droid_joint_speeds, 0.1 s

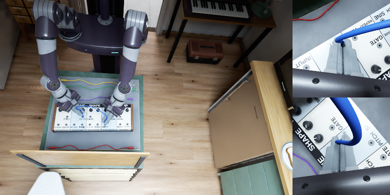R joints -1 41 -9 107 50 36 79, 536 -78 101, 25 46 -86, 88 -47 0, 5. L joints -8 41 -7 110 86 18 69, 573 48 96, 49 -38 -78, -62 -79 -1, 5. Torso joints 692. Base. Camera 925 106 1111, -43 13 -89, 1 99 14

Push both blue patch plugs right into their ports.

[-0.02, 0.04, 0.02, -0.01, 0.06, -0.04, -0.06, 1.00, 0.00, -0.08, -0.05, 0.04, -0.29, 0.01, 0.30, 1.00, -0.001, 0.000, 0.000, 0.00]
